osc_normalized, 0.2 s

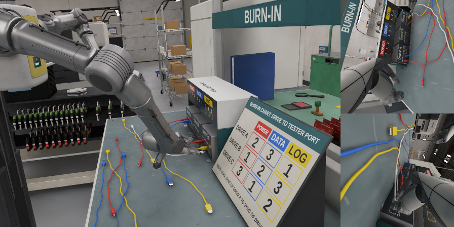R 690 -136 47, 88 4 -48, -5 100 -1, 0, tips 16 37 135, 17 59 136, 7 48 68, -11 47 60. L 510 425 208, 35 46 -82, -80 60 0, 11, tips 15 -31 134, 17 -70 135, 7 -47 80, -11 -44 71. Base. Camera 459 -1195 523, 12 95 -28, 99 -15 -7

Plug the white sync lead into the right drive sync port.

[0.022, 0.009, -0.001, 0.058, 0.002, 0.021, 1.00, -0.006, 0.000, 0.000, 0.000, 0.000, -0.006, 0.000, 0.000, 0.000, 0.000, 0.000, 0.000, 0.001, 0.003, -0.002, 0.000, 0.000, 0.000, 0.79, 0.000, 0.000, 0.000, 0.000, 0.000, 0.000, 0.000, 0.000, 0.000, 0.000, 0.000, 0.000, 0.000, 0.000, 0.000]
